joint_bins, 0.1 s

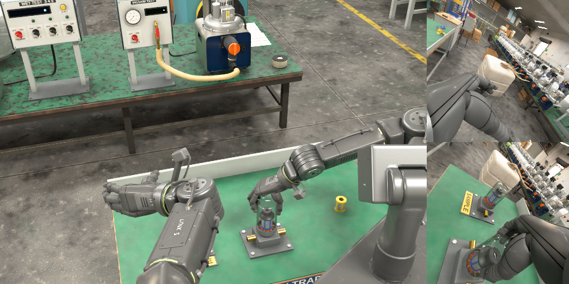R joints 112 62 -117 125 70 -47 40, 481 -173 130, 2 0 -100, 85 53 2, 50, tips 12 4 105, 17 66 105, 3 67 105, -11 64 102, -23 64 92. L joints -9 132 40 129 65 -66 172, 505 210 446, 84 -42 -34, -42 -90 8, 81, tips 13 10 103, 18 -89 104, 3 -89 105, -11 -90 102, -24 -88 86. Torso joints 670. Base. Camera -161 595 1058, 61 -55 -57, -69 -72 -3

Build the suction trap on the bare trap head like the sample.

128 128 126 128 126 129 129 111 128 128 128 128 128 128 128 128 128 128 128 128 128 128 128 128 128 128 128 127 128 129 255 128 128 128 128 128 128 128 128 128 128 128 128 128 128 128 129 128 128 128
